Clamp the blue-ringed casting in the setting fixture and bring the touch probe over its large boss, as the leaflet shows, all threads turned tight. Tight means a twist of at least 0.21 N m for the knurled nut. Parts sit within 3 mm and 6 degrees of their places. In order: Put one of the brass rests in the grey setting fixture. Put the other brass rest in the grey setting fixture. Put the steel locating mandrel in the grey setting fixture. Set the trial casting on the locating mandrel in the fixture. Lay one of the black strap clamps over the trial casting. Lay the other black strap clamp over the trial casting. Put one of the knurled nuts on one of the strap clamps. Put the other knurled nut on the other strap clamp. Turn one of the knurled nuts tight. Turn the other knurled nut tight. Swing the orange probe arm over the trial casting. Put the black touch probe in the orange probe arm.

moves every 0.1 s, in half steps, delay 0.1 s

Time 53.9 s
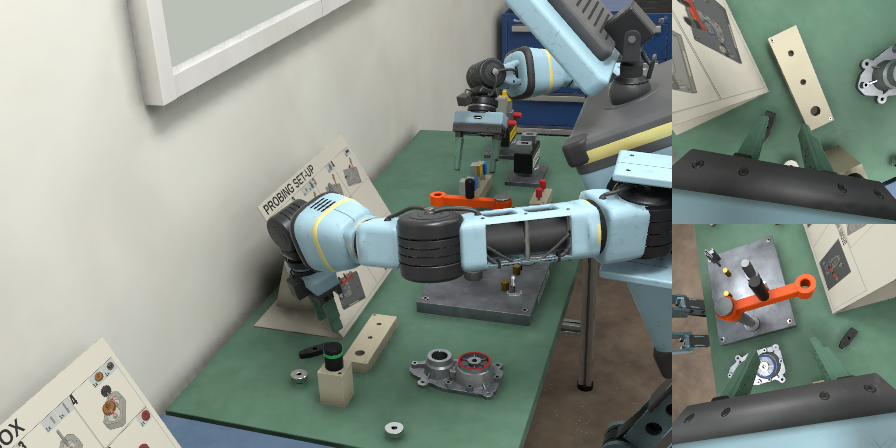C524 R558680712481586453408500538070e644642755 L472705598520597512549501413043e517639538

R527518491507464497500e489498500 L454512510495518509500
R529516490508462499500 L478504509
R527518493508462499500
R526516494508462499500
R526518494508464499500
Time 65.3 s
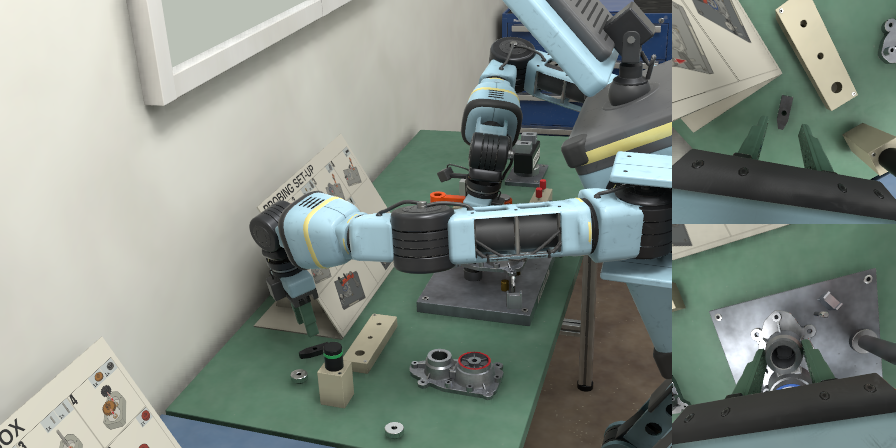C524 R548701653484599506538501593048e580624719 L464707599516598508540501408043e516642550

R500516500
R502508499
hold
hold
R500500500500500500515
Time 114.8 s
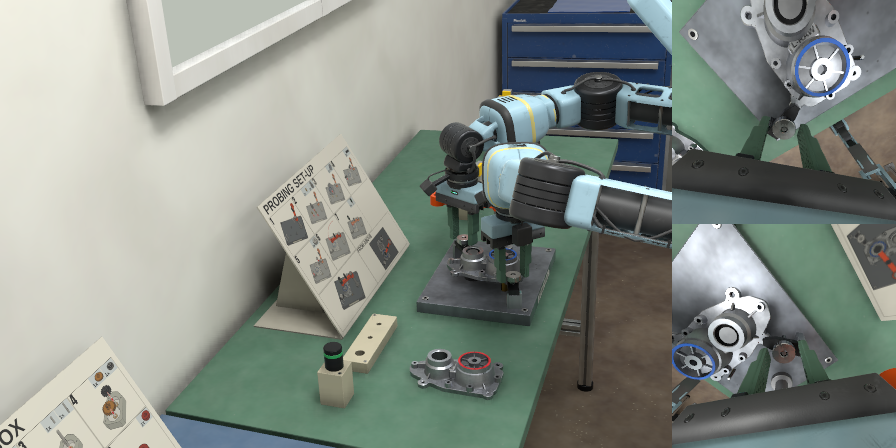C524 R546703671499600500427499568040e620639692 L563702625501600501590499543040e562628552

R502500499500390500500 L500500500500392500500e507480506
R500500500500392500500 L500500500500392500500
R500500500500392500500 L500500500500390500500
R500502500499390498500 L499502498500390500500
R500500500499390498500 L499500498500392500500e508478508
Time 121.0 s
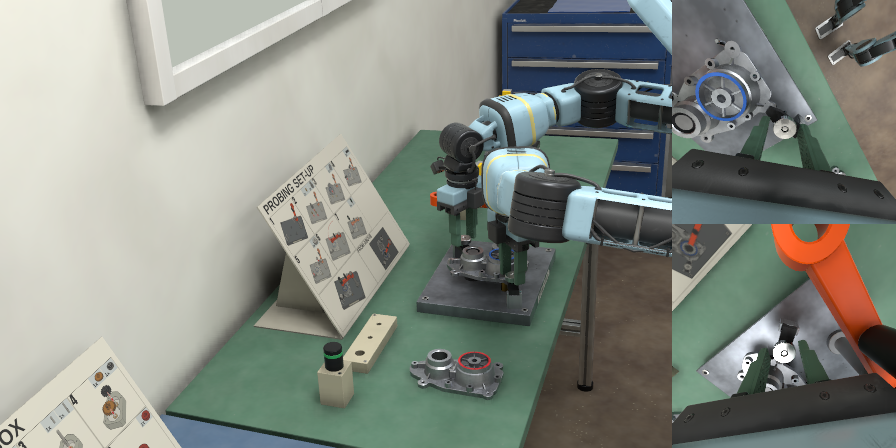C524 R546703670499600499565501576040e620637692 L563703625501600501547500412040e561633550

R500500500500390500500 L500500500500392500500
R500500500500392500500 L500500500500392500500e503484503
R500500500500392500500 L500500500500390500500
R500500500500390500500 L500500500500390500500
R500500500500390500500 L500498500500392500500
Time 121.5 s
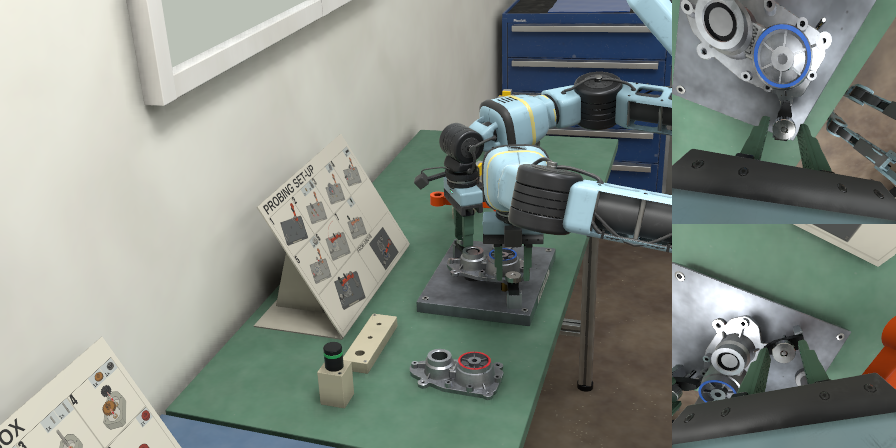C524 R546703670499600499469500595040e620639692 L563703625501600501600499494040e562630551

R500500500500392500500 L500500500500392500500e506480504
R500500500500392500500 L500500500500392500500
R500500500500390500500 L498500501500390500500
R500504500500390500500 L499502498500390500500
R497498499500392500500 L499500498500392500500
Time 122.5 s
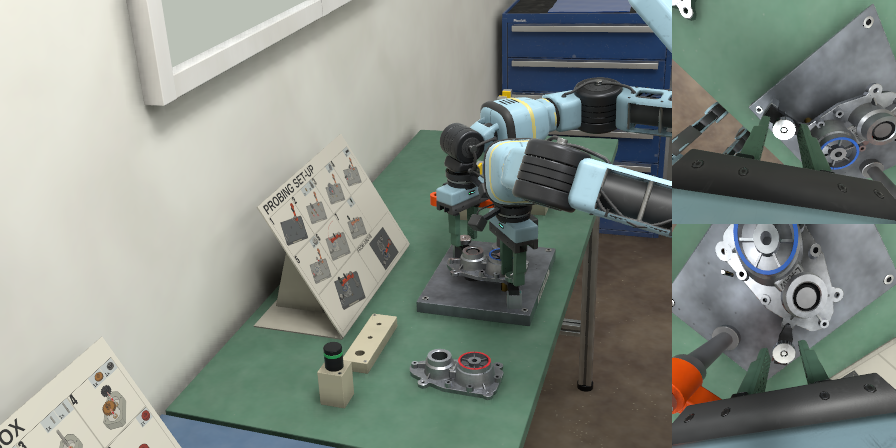C524 R546703671499600500429499429040e620641693 L563703625500600501460499592040e564621553

R500500500500404500500 L498498501498404501500
R500502500499422498500 L500500500498422501500
R500500500500444500500 L500500500500444500500
R500500500500470500500 L500500500500470500500
R500498500500490500500 L500500500500490500500
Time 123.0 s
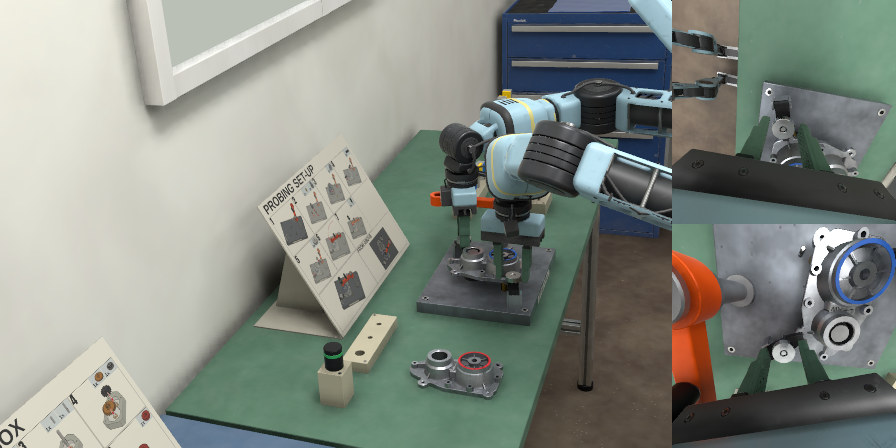C524 R546703670499600499500499400040e620642692 L563703626501600501407500537040e567616556

L500500500
R500500500500500500476 L499500498500500500476
hold
L500500500
hold
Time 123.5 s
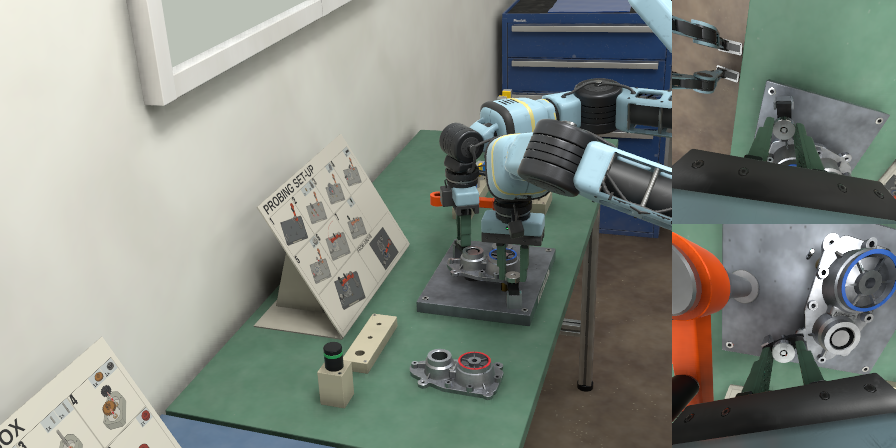C524 R546703671499600499505499400029e620642692 L563703625501600501405501532028e567616556

hold
hold
R500500500500528500500 L500500500500528500500
R500500500500558500500 L500500500500558500500
R500500500500582500500 L500500500500582500500
R500500500500600500500 L500500500500600500500
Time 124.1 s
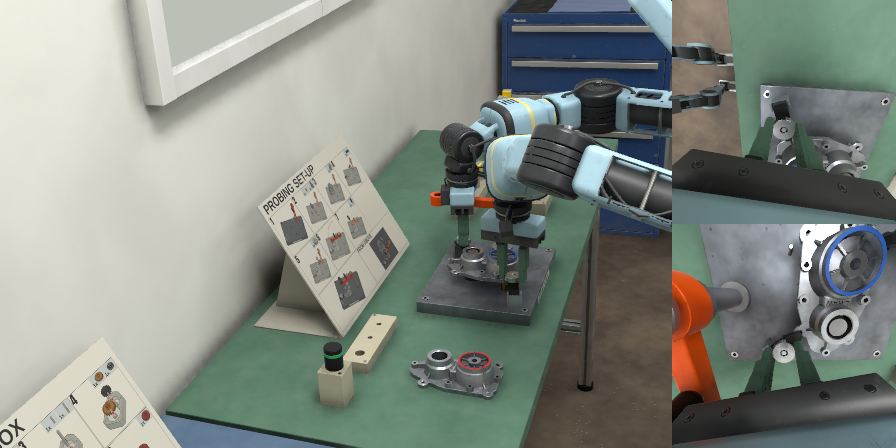C524 R546703671499600499477499403028e620642693 L563703625501600501418500557028e566617555

R500500500500608500500 L500500500502608499500
R500500500500610500500e500492500 L500500500502608499500
R500500500500610500500 L500500500500608500500
R500500500500608500500 L500500500500610500500
R500500500500608500500 L500500500502610499500e495510493
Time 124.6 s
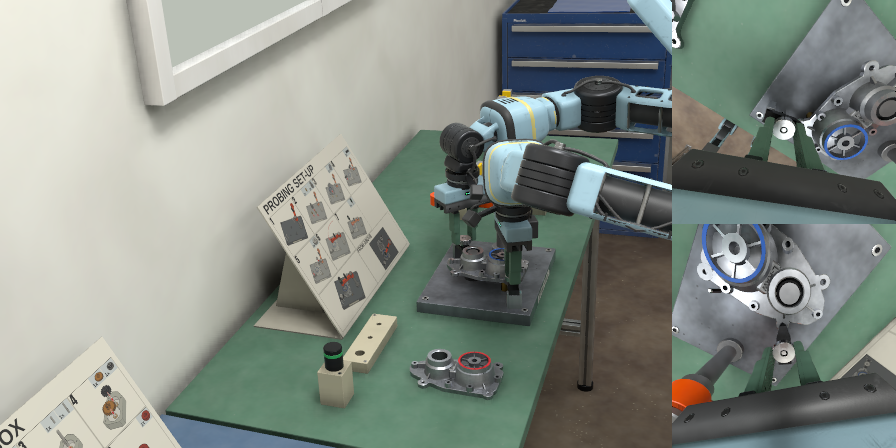C524 R546703671499600499405499468028e620641693 L563703625501600501504499600028e564623553

R499500498500610500500 L500500500502608499500
R499500498500610500500 L500500500500608500500
R499500498500608500500 L500500500500610500500
R500500500500608500500e497490497 L500500500500610500500
R500500500500610500500 L500500500500608500500
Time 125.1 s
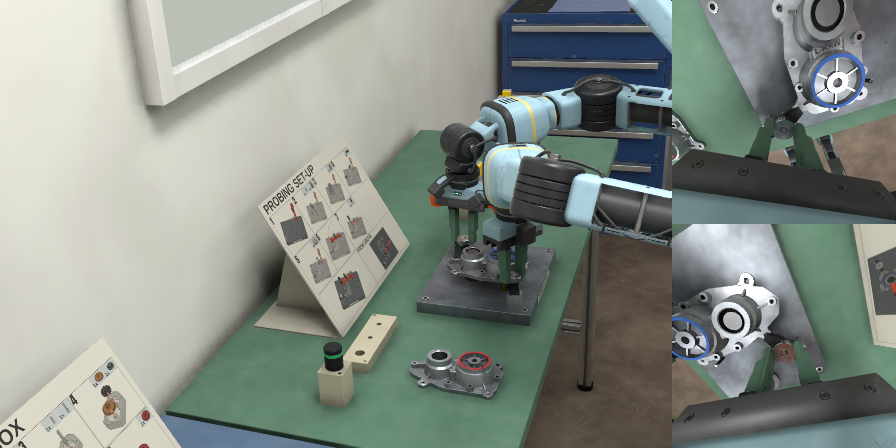C524 R546703671499600499423500563028e620640692 L563703625501600501587499549028e562627552

R499500498500610500500 L500500500500608500500
R499500498500610500500 L500500500500610500500
R497500499500608500500 L500500500500610500500
R498500501500608500500 L500500500500610500500
R498500501500610500500 L500500500500610500500e498506496
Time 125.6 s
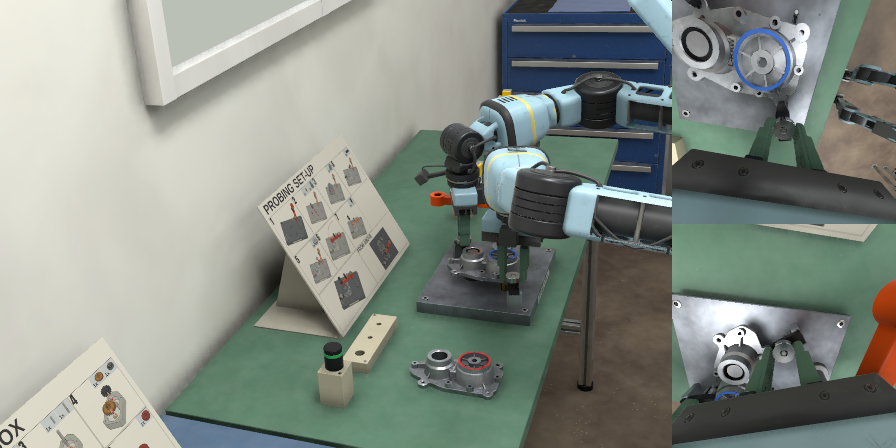C524 R546703671499600500513500599028e620638692 L563703625500600501587500451028e561632551

R498500501500610500500 L498500501500608500500
R498500501500610500500 L498500501500608500500
R498500501500610500500e498488496 L498500501500610500500
R498500501500608500500 L498500501500610500500
R498500501500608500500 L498500501500608500500
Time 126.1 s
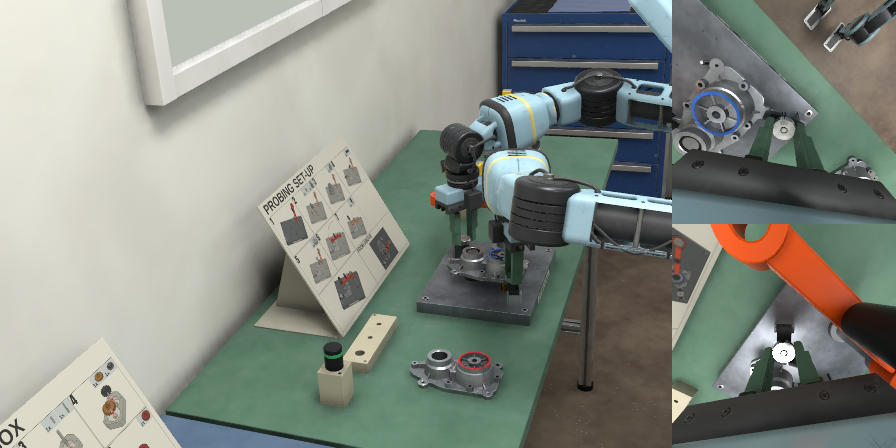C524 R546703670499600499591501540028e619637691 L563703625500600501504501400028e561634550

R498500501500604500500 L498500501500604500500
R498500501500598500500 L498500501500598500500e500502500
R498500501500580500500 L499498503500578500500
R498500501500556500512 L499498503500556500512
R498500501500530500500 L499498503500530500500
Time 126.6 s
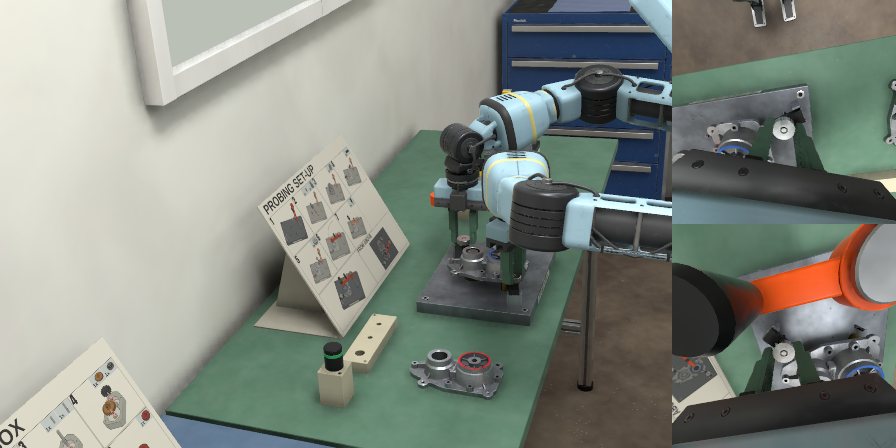C524 R546703670499600499591500458028e619635691 L563703625501600501428501431028e560636550

L498500501500510500500
L500502500
R502500499500496500500 L500500500500496500500
R502500499500472500500 L502500499500472500500
R500500500500444500500 L500500500500444500500
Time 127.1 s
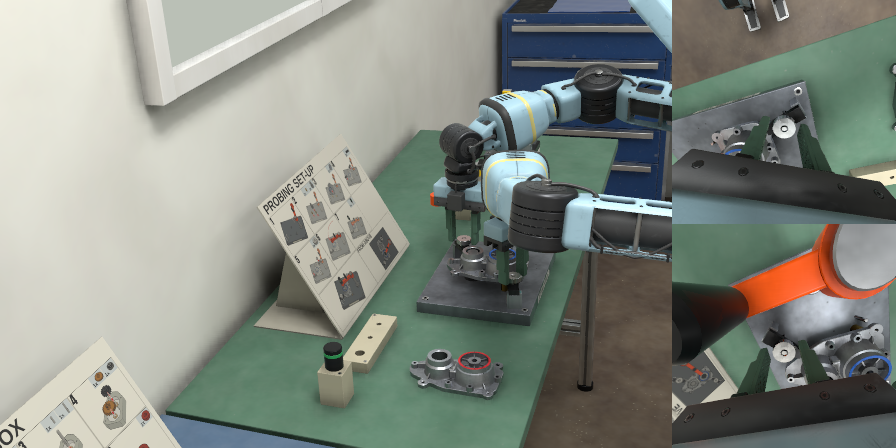C524 R546703670499600499588500453040e619635691 L563703625501600501424501435040e560637550

R501500502500418500500 L500500500500418500500
R500500500500402500500 L500500500500402500500e501490502
R500500500500394500500 L500500500500394500500
R500500500500390500500e500502500 L500500500500390500500
R500498500500390500500 L500500500500390500500
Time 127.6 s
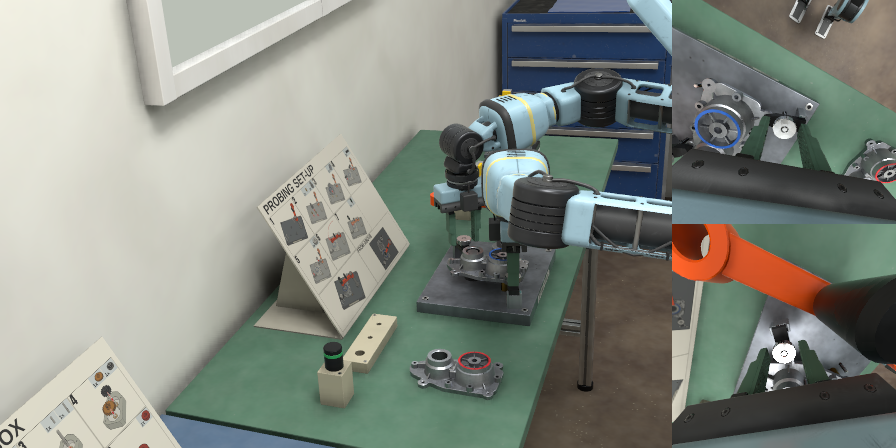C524 R546703671500600499594501535040e619637691 L563703625501600501498501400040e560635550

R500500500500392500500 L500500500500392500500e503488501
R500502500500392500500 L500500500500392500500
R500500500500390500500 L500500500500390500500
R500502500500390500500 L502502499499390498500e503486501
R500500500498392501500 L500500500500392500500
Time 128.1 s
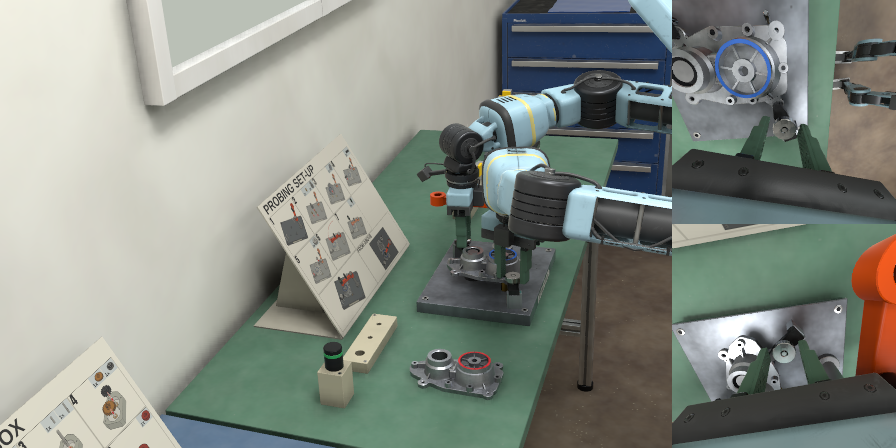C524 R546703670500600500519500598040e619638691 L563703625501600501584500446040e561633551

R500500500498392501500 L498498501500392500500
R500500500500390500500 L500500500500390500500
R500500500500390500500 L499500498500390500500
R499500498500392500500 L500500500500392500500e505480502
R500500500500392500500 L500500500500392500500
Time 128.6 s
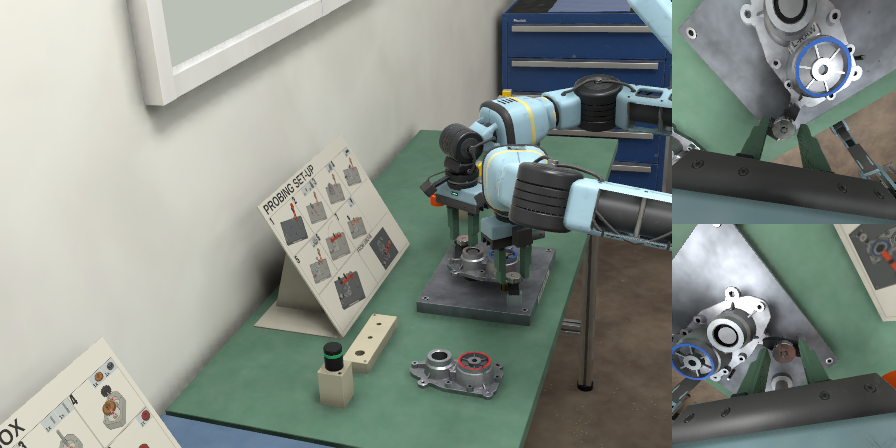C524 R546703670500600499427500568040e620640692 L563703625501600501590499543040e562629551

R500500500500390500500 L500500500500392500500
R500502500500390500500 L500500500500390500500
R500500500498392501500 L500498500498390501500
R500500500500392500500e501498502 L502500499498392501500e509480507
R500500500500390500500 L500500500500392500500
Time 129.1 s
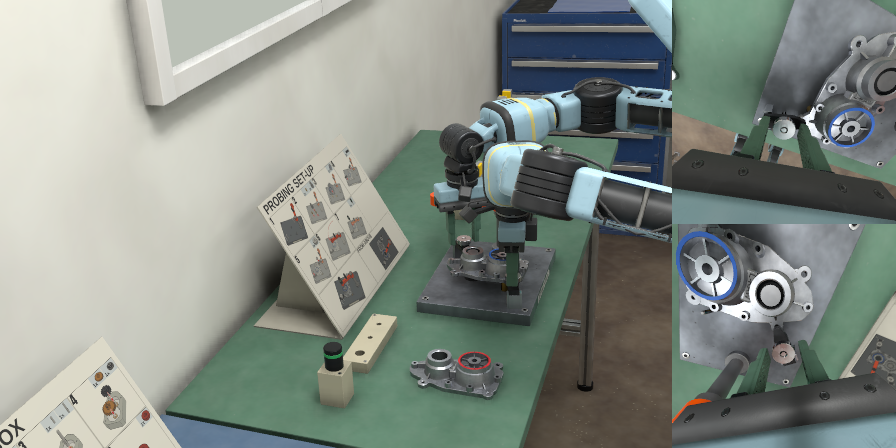C524 R546703670499600499404499474040e620641692 L563703625501600501510499599040e563625552

R500498500500390500500 L499500498500392500500
R500498500500392500500 L499500498500392500500
R500502500500396500500 L500502500500394500500e512476512
R500502500500404500500 L501500502500402500500
R500500500500422500500 L501498502500422500500
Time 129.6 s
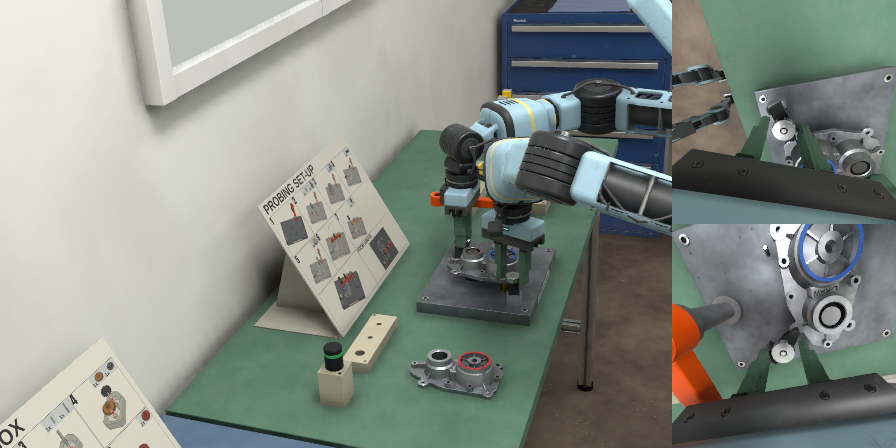C524 R546703670499600499470499405040e620642693 L563703625501600501422500563040e565620554

R500500500500444500500 L499500498500444500500
R500500500500470500500 L499500498500470500500
R500500500500490500500 L500500500
hold
R500500500500500500476 L500500500500500500476
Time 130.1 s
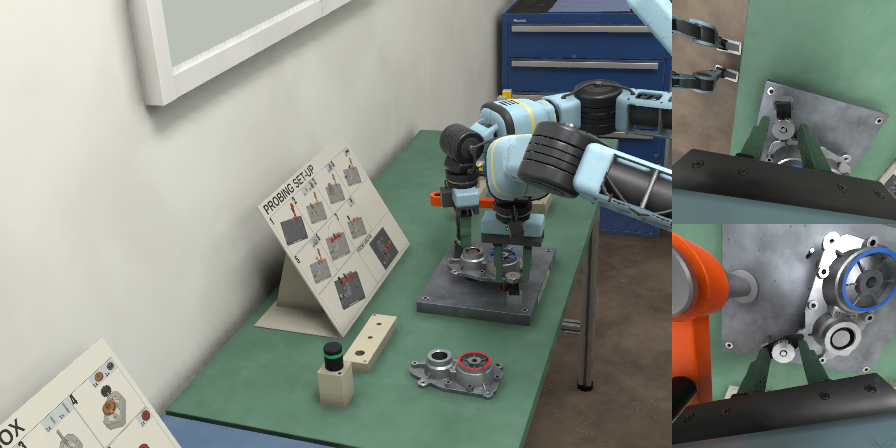C524 R546703670499600499505499400040e620642693 L563703625501600501405500532040e567617556

hold
hold
hold
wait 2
R500500500500528500500 L500500500500528500500
R500500500500556500500 L500500500500556500500
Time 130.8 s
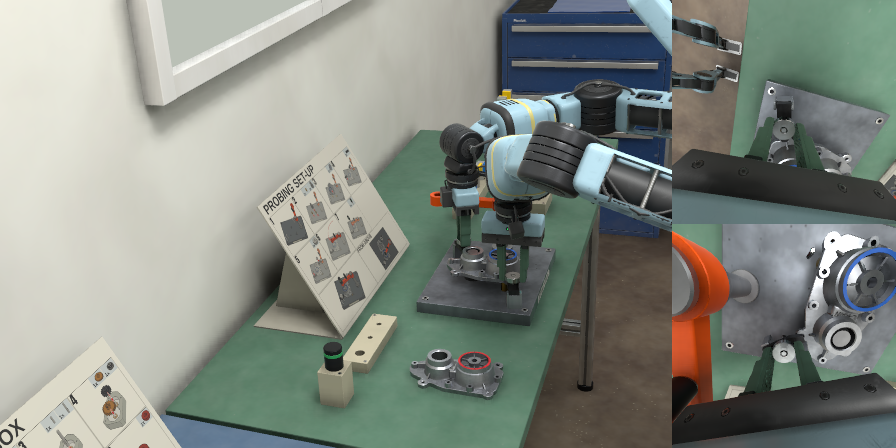C524 R546703671499600499505499400029e620642693 L563703625501600501405500532028e567617556

R500500500500580500500e499492498 L500500500500580500500
R500500500500596500500 L500500500500596500500
R500500500500604500500 L500500500500604500500
R500500500500606500500 L500500500500606500500
R499500498500606500500 L500500500500606500500
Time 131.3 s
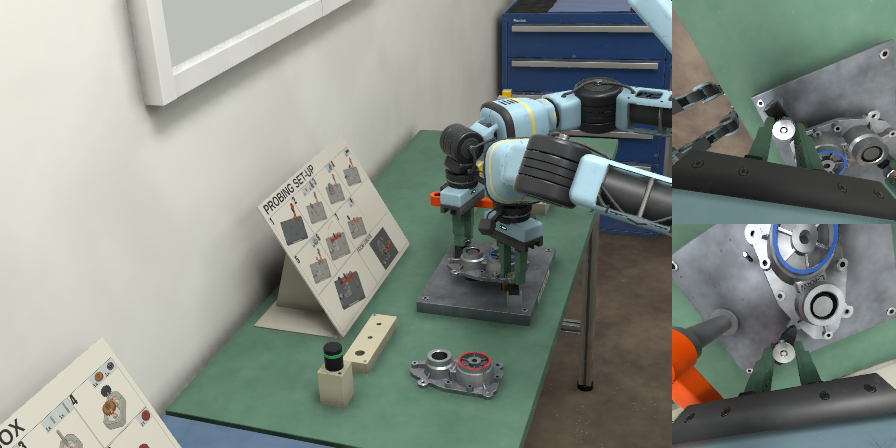C524 R546703671499600500435499424029e620641693 L563703625501600501453500588028e565621554

R499500498500606500500 L500500500500606500500
R499500498500606500500 L500500500500606500500
R499500498500606500500e499490498 L500500500500606500500
R499500498500606500500 L500500500500606500500
R499500498500606500500 L500500500500606500500
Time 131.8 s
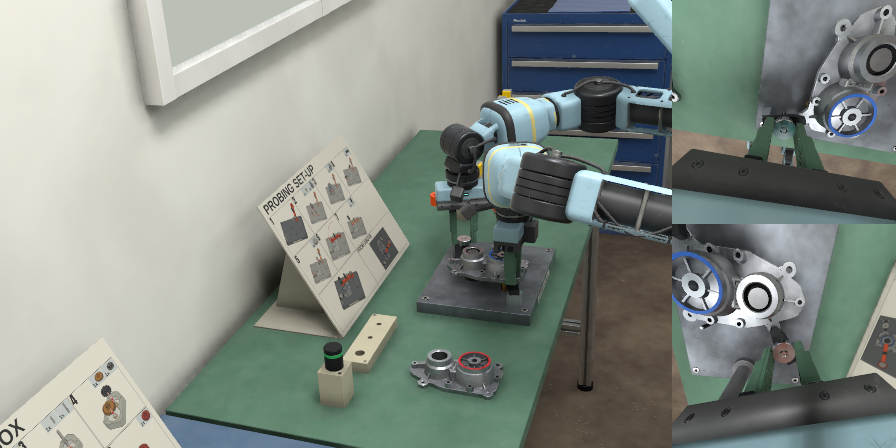C524 R546703671499600500401499512029e620640692 L563703625500600501548499588028e563627552

R499500498500606500500 L500500500500606500500e497510499
R499500498500606500500 L500500500500606500500
R499500498500606500500 L500500500500606500500
R497500499500606500500 L500500500500606500500
R497500499500606500500 L500500500500606500500
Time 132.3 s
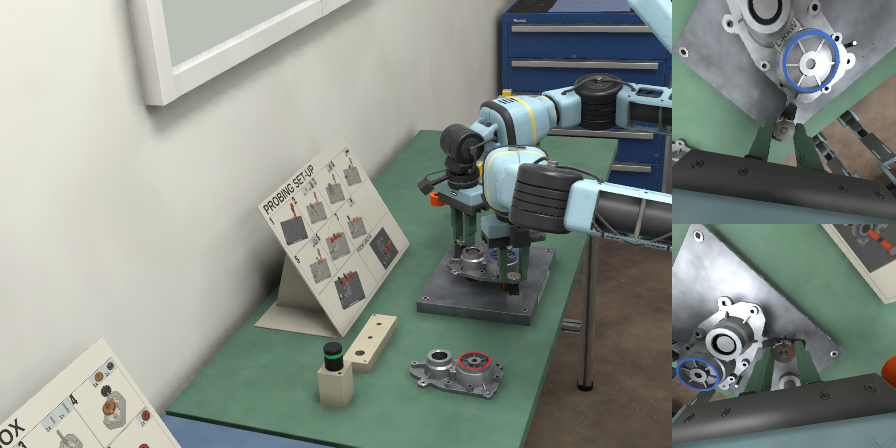C524 R546703671499600500456500590029e620639692 L563703625500600501600499508028e561630551

R497500499500606500500 L500500500500606500500e498506496
R497500499500606500500 L500500500500606500500
R498500501500606500500e498488496 L498500501500606500500
R498500501500606500500 L498500501500606500500
R498500501500604500500 L498500501500604500500
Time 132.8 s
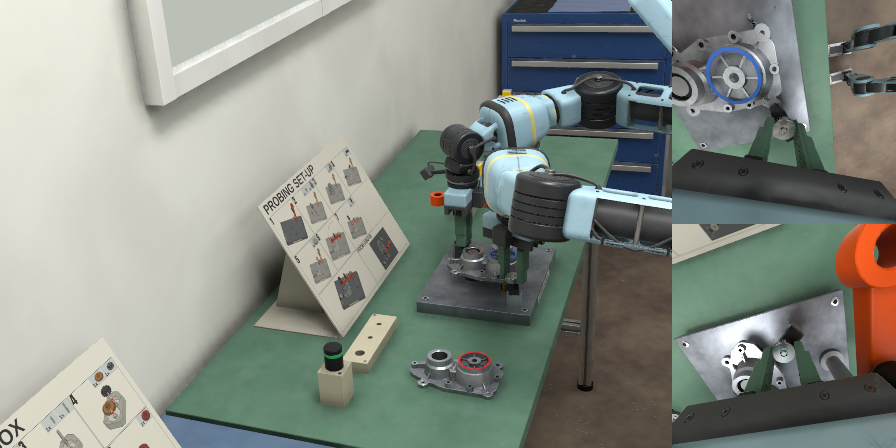C524 R546703670499600499551501586029e620638692 L563703625501600501562500421028e561633550

R498500501500598500500 L498500501500598500500
R498500501500592500500 L498500501500592500500
R498500501500586500500 L498498501500584500500
R498500501500578500500 L498498501500576500500
R498500501500570500500 L501500502500568500500e501498502
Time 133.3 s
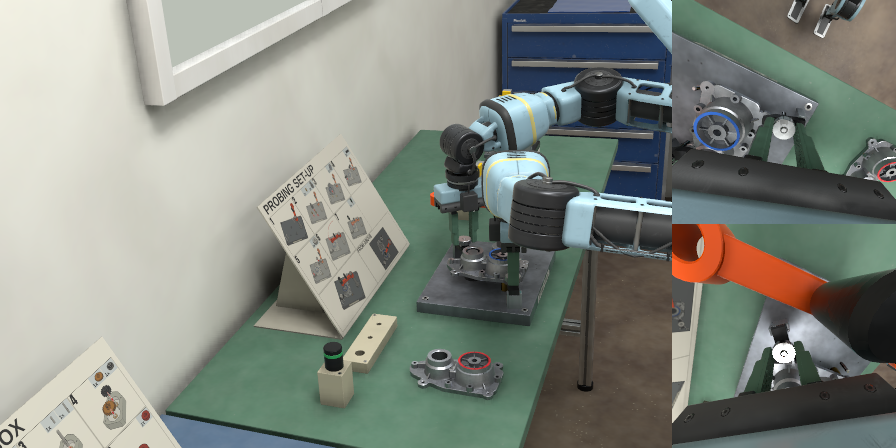C524 R546704670499600499599501515029e619636691 L563703625501600501478501402028e560636550

R498500501500562500500 L501498502500562500500
R498500501500554500500 L501498502502554499500
R498498501500546500500 L501498502502548499500
R498498501500538500500 L498498501500540500500
R498498501500532500500 L500498500500532500500
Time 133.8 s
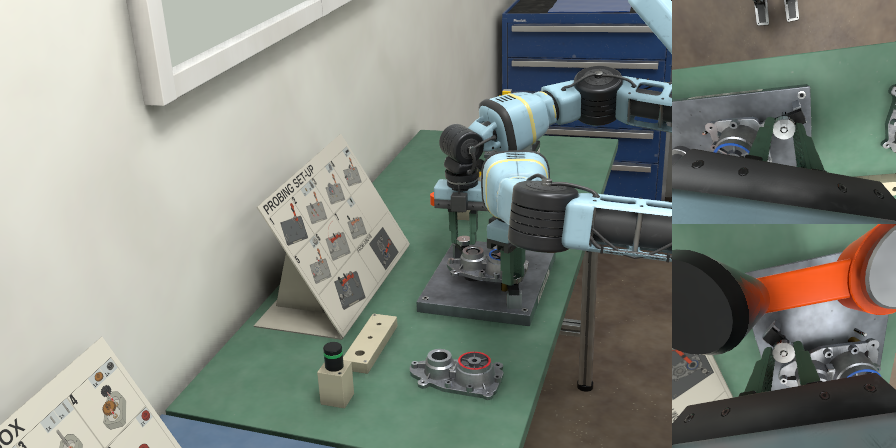C524 R546704670500600499593500464028e619635691 L563703625501600501432501427028e560637550

R499498503500520500500
L500498500500508500500
hold
hold
hold
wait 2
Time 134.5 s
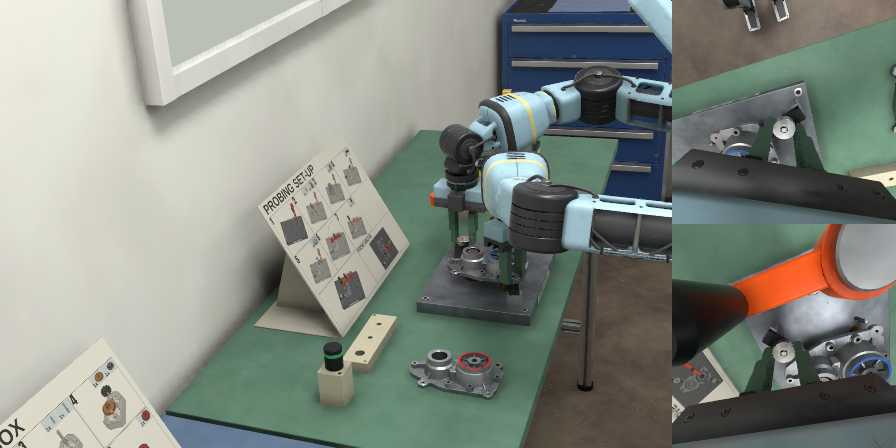C524 R546704670500600499588500452028e619635691 L563703625501600501423501436028e560637550

hold
R501498502501504502514 L500498500500504500514
hold
R500500500
L500500500
R499502498499486498500 L500500500500486500500
